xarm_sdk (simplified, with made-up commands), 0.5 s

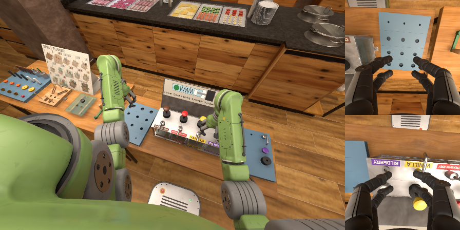R 443 -85 213, 0 0 -100, -6 100 0, 45, tips 18 -30 146, 18 31 146, -18 30 146, -18 -30 146. L 486 416 230, 0 0 -100, 4 100 0, 44, tips 18 30 146, 18 -30 147, -18 -30 147, -18 30 147. Base. Camera 100 22 833, 52 15 -84, 28 -96 0
right.set_servo_cartesian([442.5, -85.0, 212.7, 179.9, 0.2, -176.8])
right.set_gripper_position(301)
right.move_thumb(18.5, -30.0, 146.3)
right.move_index(18.4, 30.5, 146.2)
right.move_middle(-18.4, 30.2, 146.4)
right.move_ring(-18.4, -29.8, 146.1)
left.set_servo_cartesian([486.3, 415.9, 229.6, -180.0, 0.1, 177.7])
left.set_gripper_position(296)
left.move_thumb(18.1, 30.2, 146.4)
left.move_index(18.4, -29.7, 146.7)
left.move_middle(-18.4, -30.0, 146.7)
left.move_ring(-18.4, 29.7, 146.5)
base.move(0.0, 0.0, 0.0)

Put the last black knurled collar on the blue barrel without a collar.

right.set_servo_cartesian([472.9, -214.7, 174.7, 180.1, 0.1, -166.5])
right.set_gripper_position(296)
right.move_thumb(18.5, -30.3, 146.8)
right.move_index(18.4, 30.7, 146.1)
right.move_middle(-18.4, 29.6, 146.4)
right.move_ring(-18.4, -30.3, 146.0)
left.set_servo_cartesian([486.6, 415.3, 229.6, -180.0, 0.1, 177.7])
left.move_thumb(18.1, 30.3, 146.3)
left.move_index(18.4, -29.8, 146.7)
left.move_middle(-18.4, -30.1, 146.7)
left.move_ring(-18.4, 29.8, 146.5)
base.move(0.2, 0.0, 0.0)
